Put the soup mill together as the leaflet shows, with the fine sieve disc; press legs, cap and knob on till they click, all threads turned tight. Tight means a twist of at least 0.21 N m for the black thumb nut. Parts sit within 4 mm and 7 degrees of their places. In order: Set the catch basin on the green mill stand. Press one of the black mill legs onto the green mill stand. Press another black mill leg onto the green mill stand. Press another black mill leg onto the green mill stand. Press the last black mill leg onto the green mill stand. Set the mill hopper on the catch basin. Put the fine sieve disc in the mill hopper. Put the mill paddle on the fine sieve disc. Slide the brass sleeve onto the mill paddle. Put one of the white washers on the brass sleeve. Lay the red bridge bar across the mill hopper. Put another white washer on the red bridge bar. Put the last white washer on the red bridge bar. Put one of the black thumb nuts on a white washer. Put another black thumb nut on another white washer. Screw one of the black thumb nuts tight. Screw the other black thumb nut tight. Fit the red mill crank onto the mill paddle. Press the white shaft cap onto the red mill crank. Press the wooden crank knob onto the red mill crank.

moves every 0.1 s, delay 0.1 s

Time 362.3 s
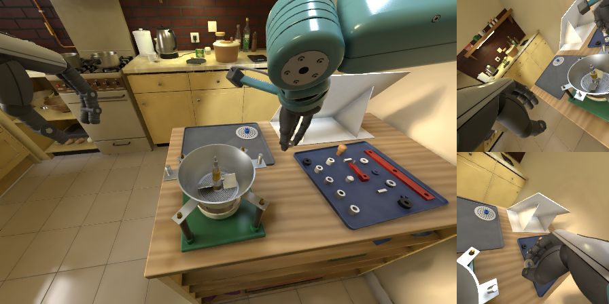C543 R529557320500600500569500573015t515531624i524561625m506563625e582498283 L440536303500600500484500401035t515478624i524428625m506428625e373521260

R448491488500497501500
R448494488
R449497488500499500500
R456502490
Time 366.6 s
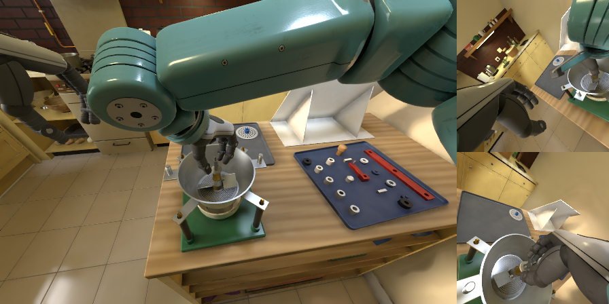C543 R492563311499600500566501575029t515525625i524568625m506569625e547505291 L440536303501600500484500401035t515478624i524428625m506428625e373521260

R500478500e501486491
R500487500e500488492
hold
hold
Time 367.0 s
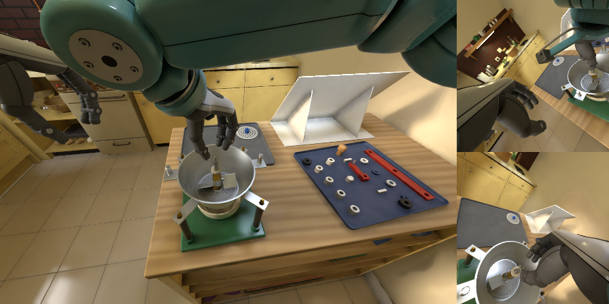C543 R492553311499600500566501575029t515525625i524568625m506569625e548500288 L440536303501600500484500401035t515478624i524428625m506428625e373521260

hold
hold
Ri500501500
Rt515507500i501513501m500505501
Rt539525492i503538497m500526504
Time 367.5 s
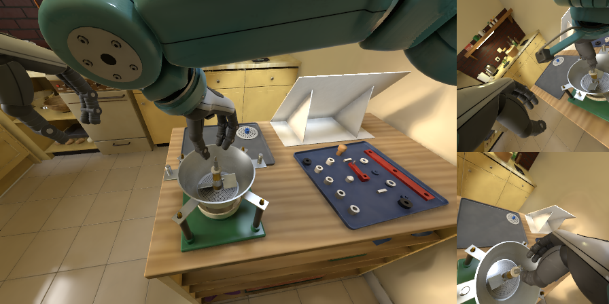C543 R492553311499600500566501575029t516525625i524569626m506569625e548499288 L440536303501600500484500401035t515478624i524428625m506428625e373521260

Rt549544477i503560482m500557496
Rt534557461i502556474m498568482
Rt502557456i500534478m498552475
Rt490537470i500515486m498523485
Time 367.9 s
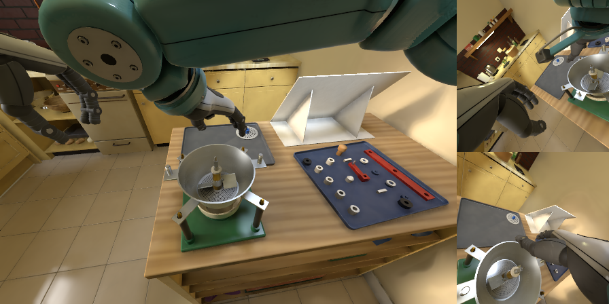C543 R492553311499600500566501575044t571576596i527634607m506635618e548499288 L440536303501600500484500401035t515478624i524428625m506428625e373521260

Rt494514488i499503497m499510491
Rt498499502i496489510m499496503
Rt497485511i490460526m499459519
Rt487472513i492429526m500412505
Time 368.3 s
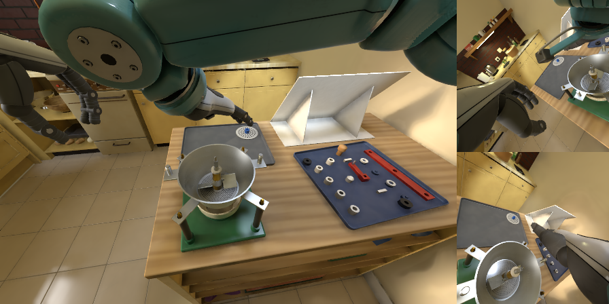C543 R492553311499600500566501575026t561599578i524634607m504645610e548499288 L440536303501600500484500401035t515478624i524428625m506428625e373521260

Rt475462507i496422512m502408468
Rt467460494i499450501m503442450
Rt476470492
Rt486484496i500495499
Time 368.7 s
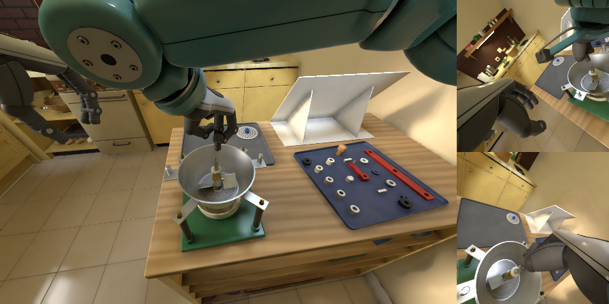C543 R492553311499600500566501575000t531556585i517554626m506545582e548499288 L440536303501600500484500401035t515478624i524428625m506428625e373521260

Rt494495498i500496499m500499496
R502500500t498498498
R512500502500501500500t498498499m500500499
R524500505500502500500t499498499i500498499e522492497
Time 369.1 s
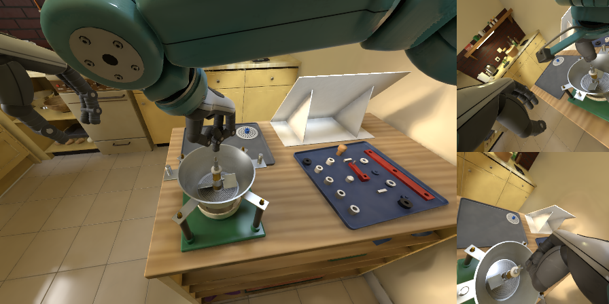C543 R493553311499600500566501575000t523545581i517550625m506543575e548499288 L440536303501600500484500401035t515478624i524428625m506428625e373521260

R539501509500503500500t499499499e533483490
R550501510500503500500i500499500e542482487
R555503511500504500500i500499500e547491491
R555505511500504500500e548501494
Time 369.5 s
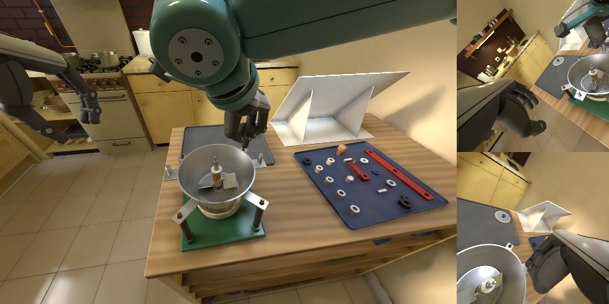C543 R510554315499600500569501572000t521544580i517548625m506543574e561494285 L440536303501600500484500401035t515478624i524428625m506428625e373521260

R555507512500504500500i500499500e547506494
R555508512500504499500
R555508511499504499500i500501500
R554510511500504499500
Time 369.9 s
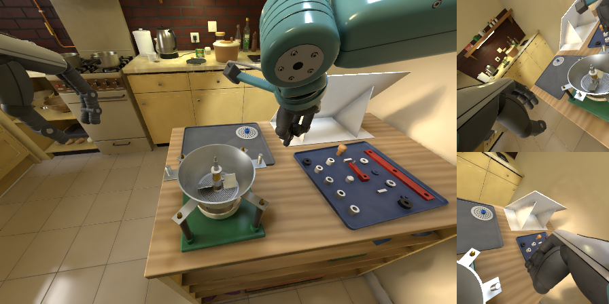C543 R534557320499600500573501568000t521544580i517547624m506543574e582496282 L440536303501600500484500401035t515478624i524428625m506428625e373521260

R554511511500504500500
R554512511500504500500i500502501e538515484
R554512511500504499500i500502501e536515482
R553513511500504499500e533517482
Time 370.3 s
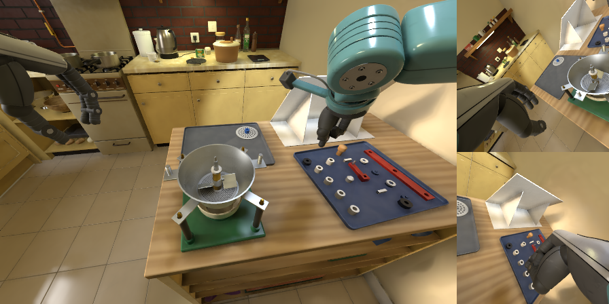C543 R557562325499600500577501563000t521544580i518546624m506543574e600503276 L440536303501600500484500401035t515478624i524428625m506428625e373521260

R553514511500504499500
R553515511500504499500
R553516511501504500500
R553517510501504500500
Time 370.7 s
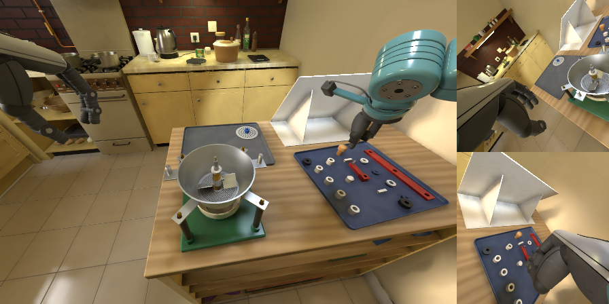C543 R580568330499600499581501559000t521544580i518547624m506543574e614511269 L440536303501600500484500401035t515478624i524428625m506428625e373521260

R552517510500504499500
R552518511500504499500
R551519511501504499500
R552520510501504500500
